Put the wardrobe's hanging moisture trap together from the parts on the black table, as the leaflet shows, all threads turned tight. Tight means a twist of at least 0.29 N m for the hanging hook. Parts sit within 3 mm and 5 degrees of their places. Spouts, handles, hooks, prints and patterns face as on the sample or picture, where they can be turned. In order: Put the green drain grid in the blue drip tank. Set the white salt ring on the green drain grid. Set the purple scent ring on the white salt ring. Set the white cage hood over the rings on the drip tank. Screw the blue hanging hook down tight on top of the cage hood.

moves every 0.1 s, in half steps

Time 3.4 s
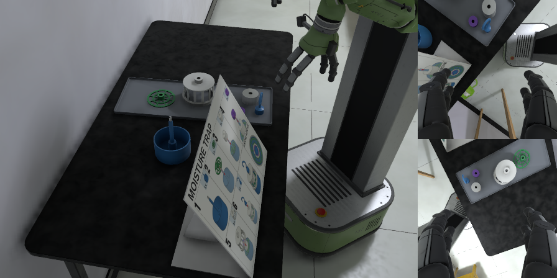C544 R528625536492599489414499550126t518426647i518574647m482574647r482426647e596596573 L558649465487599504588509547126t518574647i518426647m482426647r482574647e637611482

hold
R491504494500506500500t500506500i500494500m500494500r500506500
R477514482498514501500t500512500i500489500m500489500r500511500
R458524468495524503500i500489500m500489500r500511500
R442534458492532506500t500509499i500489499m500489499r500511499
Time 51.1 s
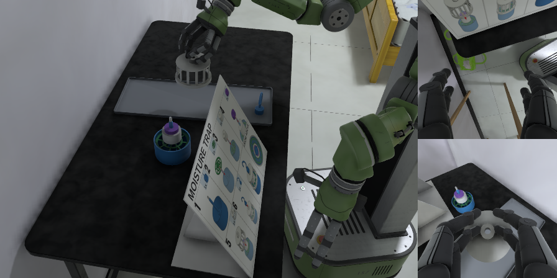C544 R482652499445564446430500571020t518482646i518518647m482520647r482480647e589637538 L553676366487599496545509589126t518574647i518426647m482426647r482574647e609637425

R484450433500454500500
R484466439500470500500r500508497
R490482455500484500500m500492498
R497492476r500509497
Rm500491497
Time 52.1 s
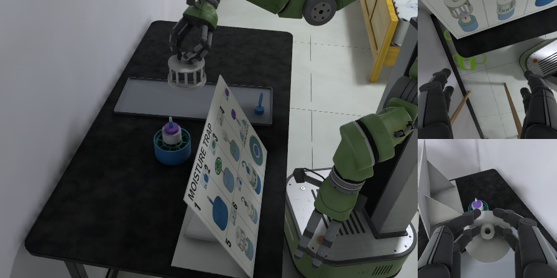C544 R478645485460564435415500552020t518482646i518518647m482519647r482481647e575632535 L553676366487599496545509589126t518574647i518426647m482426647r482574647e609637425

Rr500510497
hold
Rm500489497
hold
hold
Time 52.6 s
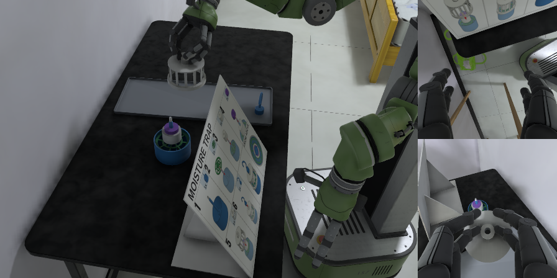C544 R478645485460564435415500552020t518482646i518518647m482519647r482481647e575632535 L553676366487599496545509589126t518574647i518426647m482426647r482574647e609637425

R495498476r500511497
R490498451m500489496
R485498429
R482498416
R481496412m500489496
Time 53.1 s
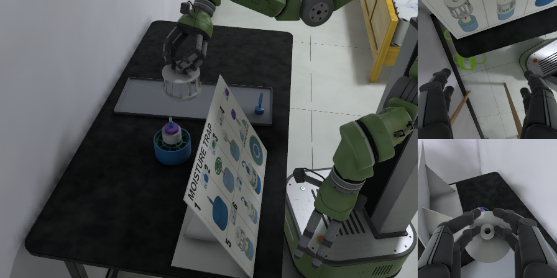C544 R475645471460565435415500552020t518482646i518518647m482519647r482481647e571630530 L553676366487599496545509589126t518574647i518426647m482426647r482574647e609637425

R483496411r500512496
R483498411
R482506418m500489496
R487530441r500513496
R494554467
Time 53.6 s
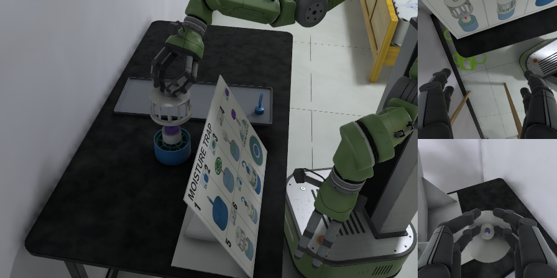C544 R470648449460565435414500552020t518482646i518518647m482519647r482481647e564625520 L553676366487599496545509589126t518574647i518426647m482426647r482574647e609637425

R500566486
R502562498m500488496
R502550504r500513496
R502536504
R502530502
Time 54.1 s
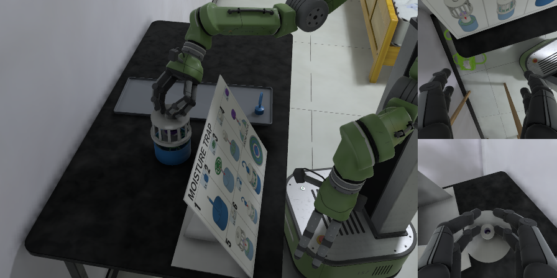C544 R469663447460564435415500552020t518482646i518518647m482519647r482481647e565629520 L553676366487599496545509589126t518574647i518426647m482426647r482574647e609637425

R502528502r500514495
R500526504
R500520504
R502512502
Rm500487496
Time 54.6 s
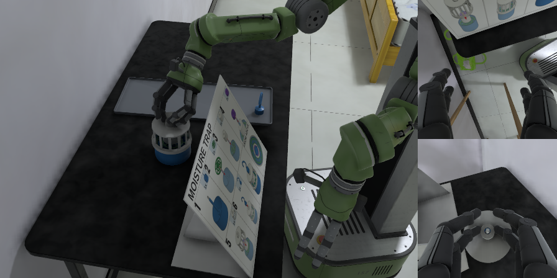C544 R469670447460564435415500552020t518482646i518518647m482519647r482481647e565630520 L553676366487599497545509589126t518574647i518426647m482426647r482574647e609637425

Rr500514495
hold
hold
Rr500514495
R502496502
Rm500486495
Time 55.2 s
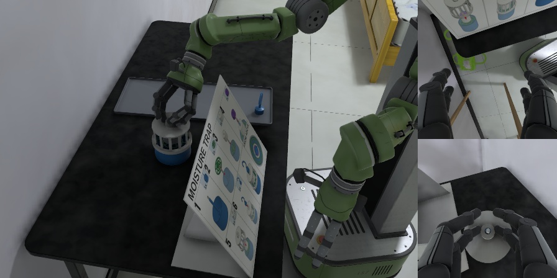C544 R469669447460564435415500552020t518482646i518518647m482519647r482481647e565630520 L553676366487599497545509589126t518574647i518426647m482426647r482574647e609637425

R502496502
Rr500515495
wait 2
Rt500494500i500506500m500492496r500508496
Rt500492500i500509500m500495496r500504496
Ri500508500m500497496r500503496
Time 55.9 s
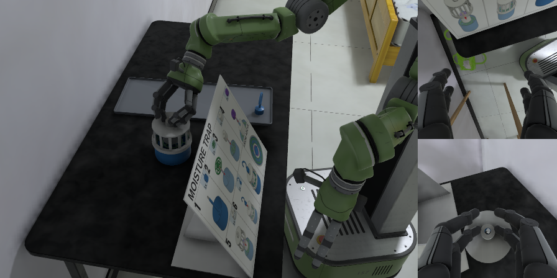C544 R469669447460564435415500552029t518477647i518522647m482520646r482481646e565630520 L553676366487599497545509589126t518574647i518426647m482426647r482574647e609637425

Rm500498497r500502497
Rm500499498r500501498
Rm500499500r500500499
Rm500501500r500498500
Rm500502501r500498501
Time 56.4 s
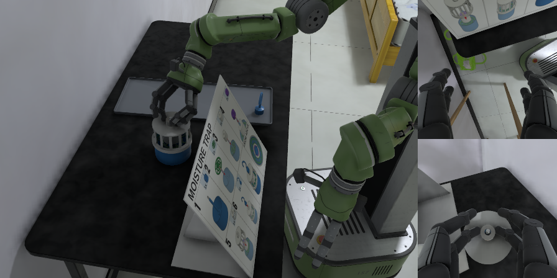C544 R469669447460564435415500552037t518474646i518527647m482521644r482480644e565630520 L553676366487599497545509589126t518574647i518426647m482426647r482574647e609637425

Rm500502501r500497502
Rm500504502r500495502
Rm500504502r500496502
hold
hold
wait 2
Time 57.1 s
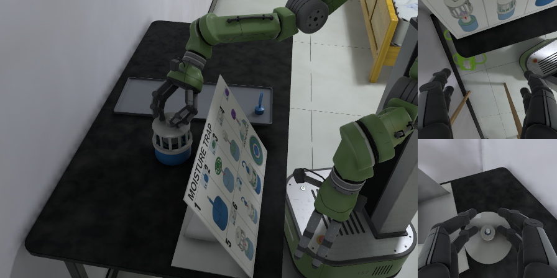C544 R469669447460564435415500552037t518474646i518527647m482526647r482474646e565630520 L553676366487599497545509589126t518574647i518426647m482426647r482574647e609637425

R513490521500496500500t500494500i500505500m500506500r500494500 L496498499494516497500
R525480541504488498500t500489500i500511500m500512500r500488500 L489496495487534494500
R535478552509474495500t500489500i500511500 L483494494481550490500
R535482554515460492500 L479494493476560489500
R530490551519452494500 L475492491474568485500
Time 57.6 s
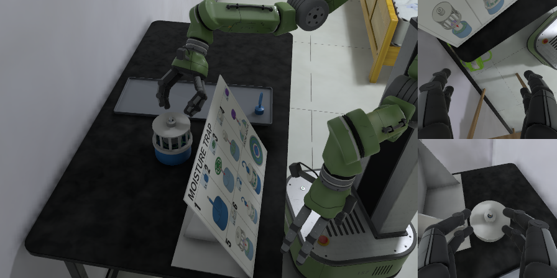C544 R476666456473570433407499536058t518463647i518537647m482536647r482463647e565629524 L550675364491599487573515567126t518574647i518426647m482426647r482574647e607636425

R527496543519446494500 L471490492473570481500
R526502535522444495500 L473488493473568477500
R524504531522446497500 L475486493475568475500
R524506531520446500500 L481484494476568473500
R526506529520444502500 L483480494476566471500
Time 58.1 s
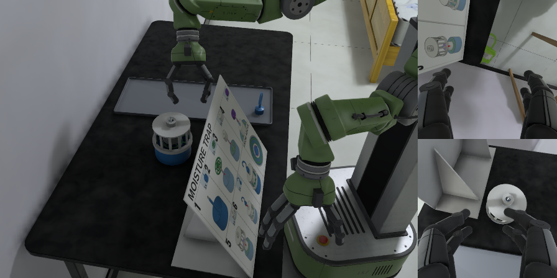C544 R483667466506582443401499488060t518462646i518538647m482537647r482462646e554620523 L543672361498595468600504505126t518574647i518426647m482426647r482574647e603634427

R526506527519444504500 L487476496476564469500
R526508527519446506500 L487474496476564467500
R524510527517446508500 L487472496475562465500
R524508527515446508500 L486470498477560461500
R526510527515446510500 L482466502477560459500
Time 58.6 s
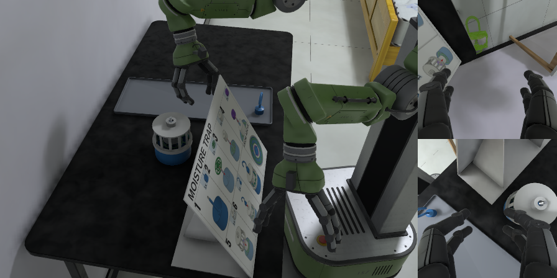C544 R490670474525590465419499441060t518462646i518538647m482537647r482462646e548614519 L539665359503585448582468452126t518574647i518426647m482426647r482574647e602632429

R525510525514446512500 L478466505478560456500
R525510525512446513500 L473464509478558456500
R523510525512446515500 L467462514478558454500
R521510526510446517500 L462460521480556452500e485478510
R519510526508446517500 L457458523480556452500
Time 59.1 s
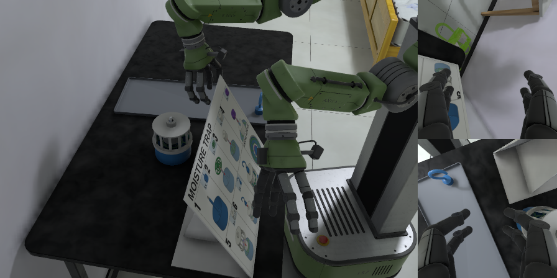C544 R496673481524596488458499409060t518462646i518538647m482537647r482462646e553617517 L531655361503572431526432431126t518574647i518426647m482426647r482574647e599628432

R519508526506448517500 L451454530478556452500
R519508524504448518500 L448454537478554450500
R519506522502446518500 L447450543478552450500
R521506522502446518500 L449450547478552448500
R525504521500446516500 L454450548475550447500
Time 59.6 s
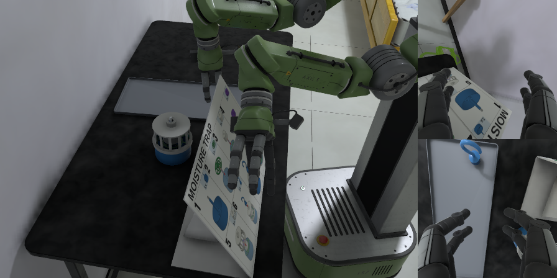C544 R500676487510600500507499400060t518462646i518538647m482537647r482462646e564626519 L516642371495557418459424450126t518574647i518426647m482426647r482574647e594623436

R528500519498446514500 L460452549475546445500
R534498516497446512500 L468454548473542443500
R538496515497444508500 L473456546473538441500
R544496515497444506500 L477460545472536439500
R550494514497444504500 L479460545470534439500
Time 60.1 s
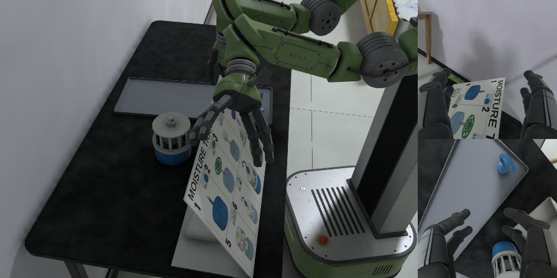C544 R509675491499600499556500417060t518462646i518538647m482537647r482462646e577634524 L507630383488540409412453491126t518574647i518426647m482426647r482574647e591619441

R558492513498442502500 L480460549471532441500
R562492511500442500500 L478460551473528445500
R566494510502444498500 L481466545478522456500
R565496508502444498500 L486476532484516470500
R565502506502446498500 L494488517492508485500
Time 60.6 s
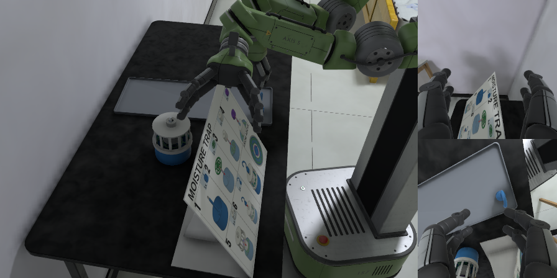C544 R525673494498600498590501457060t518462646i518538647m482537647r482462646e590638529 L501621395481526405402498519126t518574647i518426647m482426647r482574647e589615445

R561510507504452498500
R545520505504466498500
R529526503502478498500
R514520502
R506508501500498500500
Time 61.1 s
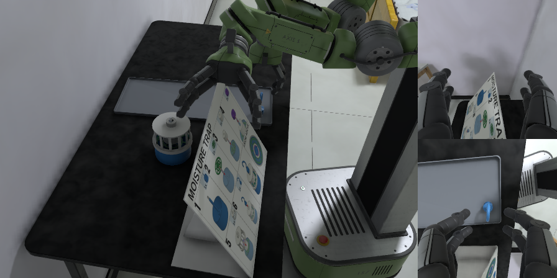C544 R535678495500600500599500484060t518462646i518538647m482537647r482462646e598641533 L501620395481526405402500520126t518574647i518426647m482426647r482574647e589615445

R502500500
hold
hold
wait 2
Re504470501 L504498501
Re504470501
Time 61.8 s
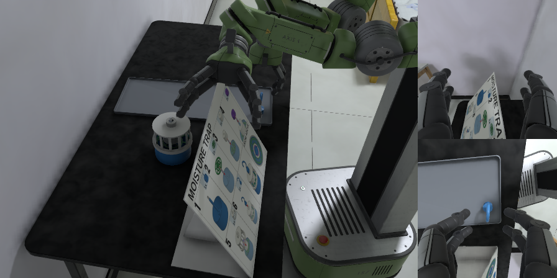C544 R535678495500600500599500484060t518462646i518538647m482537647r482462646e598641533 L501620395481526405402500520126t518574647i518426647m482426647r482574647e589615445

R502500498
L502498500
hold
R502508502t500506500i500494500m500494500r500506500
R502524502t500511500i500489500m500489500r500511500
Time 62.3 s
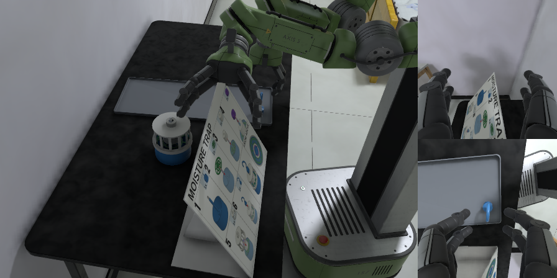C544 R536679495500600500599500484058t518463647i518537647m482537647r482463647e598642533 L501620395481526405402500520126t518574647i518426647m482426647r482574647e589615445

R502538502t500512500i500488500m500488500r500512500
R502546500i500492500m500492500r500508500
R502548500t500509498i500486497m500486497r500514497
R502548500t500502500i500498500m500498500r500502500
R502542500t500505499i500493498m500493498r500507498
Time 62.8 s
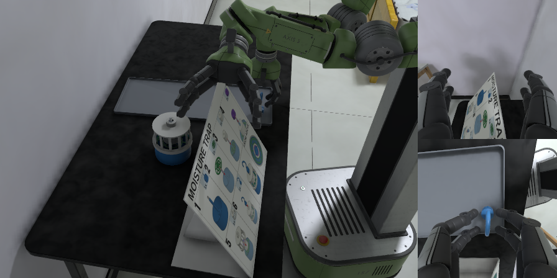C544 R535691495500600500599500484027t518478646i518521645m482520645r482479645e600645534 L501620395481526405402500520126t518574647i518426647m482426647r482574647e589615445

R502534502t500515495i500479492m500479492r500520492
R502526502t500502499i500496499m500496499r500504499
R502520500t500496502i500506503m500506503r500494503
R502514500i500513505m500514505r500487505
hold
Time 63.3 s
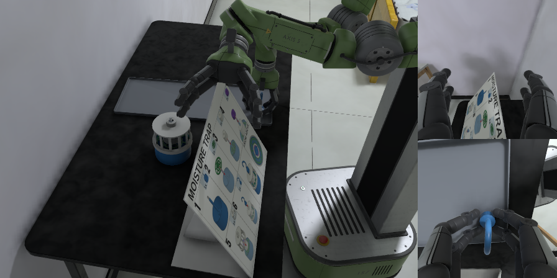C544 R536698495500600500599500484025t518479646i518520646m482519646r482480646e601647535 L501620395481526405402500520126t518574647i518426647m482426647r482574647e589615445

hold
Rm500501500
hold
Rt500506500i500494500m500494500r500505500
Rt500512500i500489500m500489500r500511500
Rt500507500i500494500m500494500r500506500
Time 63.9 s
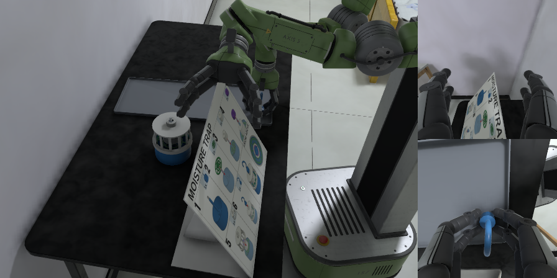C544 R536698495500600500599500484015t518485647i518516647m482516647r482484647e601647535 L501620395481526405402500520126t518574647i518426647m482426647r482574647e589615445

Rt500510496i500486495m500486495r500514495
Rt500503500i500498500m500498500r500501500
Rt500503499i500496499m500496499r500504499
Rt500514494i500481491m500481491r500519491
Rt500526484i500464476m500464476r500536477
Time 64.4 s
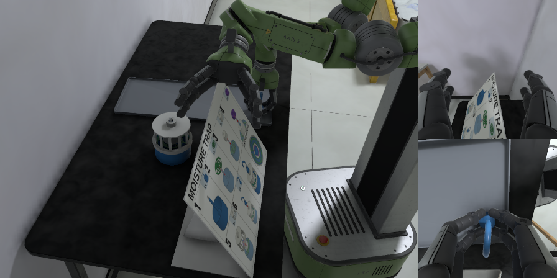C544 R536699495500600500599500484000t519492645i518508644m482508644r482491644e601647535 L501620395481526405402500520126t518574647i518426647m482426647r482574647e589615445

Rt500525484i500465476m500465476r500535477
Rt499521488i500470481m500470481r500529482
Rt499513493i500475485m500476486r500527485
Rt498511495i500477487m500479488r500525487
Rt498510495i500478488m500481489r500523488
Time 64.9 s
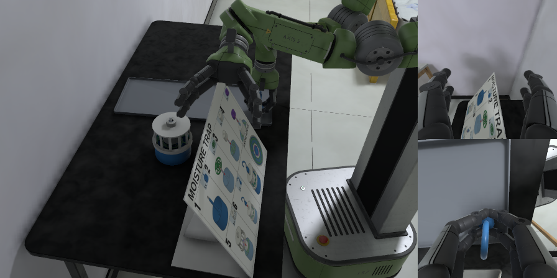C544 R536699495500600500599500484000t520497643i518506644m482505643r482492644e601647535 L501620395481526405402500520126t518574647i518426647m482426647r482574647e589615445

Rt499508496i500481490m500483491r500520490
Rt499497500i500495497m500496498r500507497
Rt499484503i500511501m500512502r500491501
Rt499480504i500517503m500517503r500486502
Rt499479504i500519503m500519503r500485502
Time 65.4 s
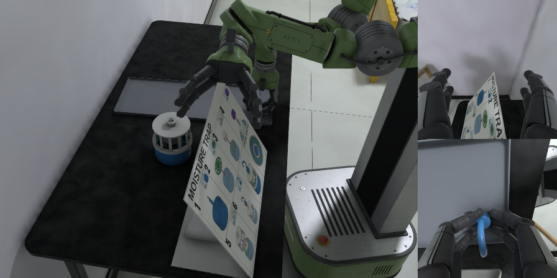C544 R536699495500600500599500484017t520483645i518516645m482516645r482482646e601647535 L501620395481526405402500520126t518574647i518426647m482426647r482574647e589615445

Rt498484502m500512502r500488501
Ri500504501m500504501r500492501
Rt498494501
Rt498506499i500491498m500491498r500509498
Rt499520494i500476490m500476490r500527490
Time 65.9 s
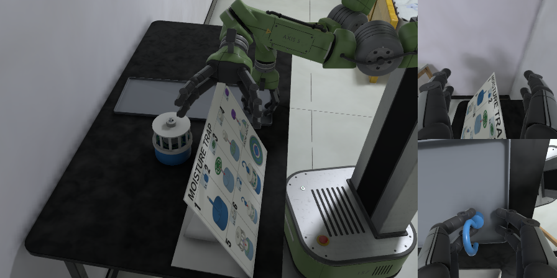C544 R536698495500600500599500484029t520475646i518520646m482519646r482477646e601647535 L501620395481526405402500520126t518574647i518426647m482426647r482574647e589615445

Rt499531488i500463481m500463480r500541480
Rt499526488m500470483
Rt499513495i500485494m500486494r500515494
Rt499504500i500493499m500494500r500508499
Rt498500501i500498501m500498501r500503501
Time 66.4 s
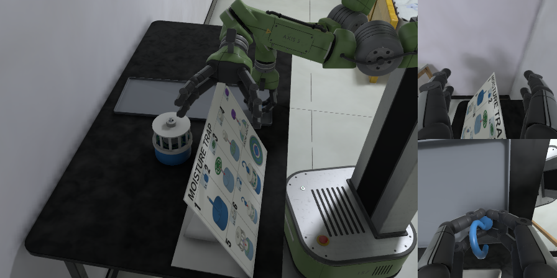C544 R536699495500600500599500484000t520489643i518506642m482505642r482493642e601647535 L501620395481526405402500520126t518574647i518426647m482426647r482574647e589615445

R502500500t499499501i500500501m500500501r500501501
R502502500t499493502i500509503m500509503r500492503
R502504500t499486503i500519504m500519504r500482504
Rt499484502i500522504m500522504r500479504
Rt499486501r500478503
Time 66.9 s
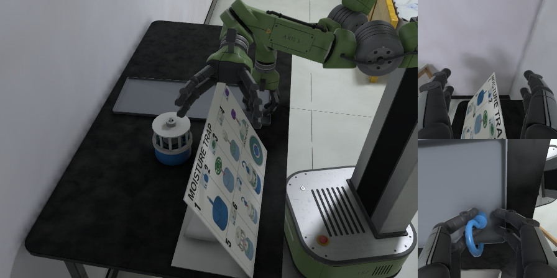C544 R536699495500600500599500484032t520475646i518523646m482523646r482480646e601647535 L501620395481526405402500520126t518574647i518426647m482426647r482574647e589615445

Rt498489501r500482502
Rr500486501
Ri500504501r500490501
Rt497497501i500504501m500502500
Rt499519501r500498500
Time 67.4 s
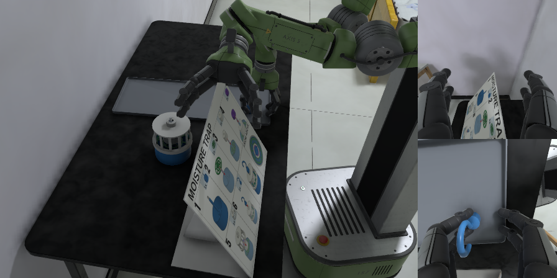C544 R535699495499600500599501484043t519468647i518527646m482528647r482464647e601647535 L501620395481526405402500520126t518574647i518426647m482426647r482574647e589615445

Rt498519501r499501500
Rt499514500i500502500r499504499
Rt499499502i500501500r498506499
Rt500494503i500502500r497506499
Rt499496503m500502500r496506499
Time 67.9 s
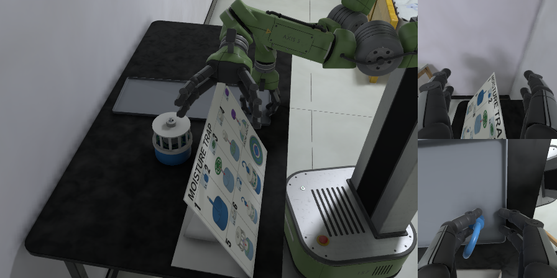C544 R535699495500600500599500484028t519483649i518527646m482529646r482466646e601647535 L501620395481526405402500520126t518574647i518426647m482426647r482574647e589615445

Rt499497503i500504501m500503500r496507499
Rt499501502
Rt499506500r500504499
Rt499507500r501502500
Rt498504499r501500500
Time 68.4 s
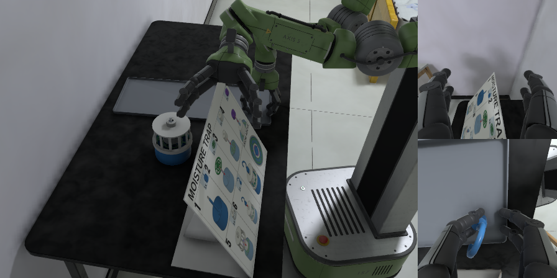C544 R535699495500600500599500484023t518489650i518529647m482531646r482470646e601647535 L501620395481526405402500520126t518574647i518426647m482426647r482574647e589615445

Rt499499500r501499500
Rt499496501r501500500
Rt500495502r500490500
Rr500486499
Rt500495502i500503501r500485499
